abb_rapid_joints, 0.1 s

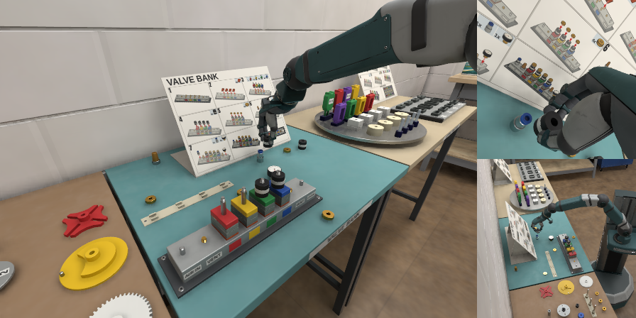R joints 81 34 75 34 0, 178 -675 81, 0 -1 -100, 16 -99 1, 21, tips 15 27 125, 25 61 126, 7 63 125. Torso joints 472. Base. Camera 399 -56 360, -17 -86 -47, -98 21 -2
MoveAbsJ [81.3,34.1,74.5,33.7,-0.4], vmax, fine, tool0;
g_MoveTo 20.9;
Set_thumb [14.7,26.5,124.5];
Set_index [24.8,61.4,126.1];
Set_middle [6.5,63.4,125.0];
Set_torso [472.1];
Set_base [0.0,0.0,0.0];

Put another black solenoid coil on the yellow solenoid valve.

MoveAbsJ [77.9,27.6,81.7,33.0,-0.5], vmax, fine, tool0;
g_MoveTo 6.3;
Set_thumb [16.6,39.5,121.6];
Set_index [22.7,52.3,123.9];
Set_middle [6.3,58.6,123.1];
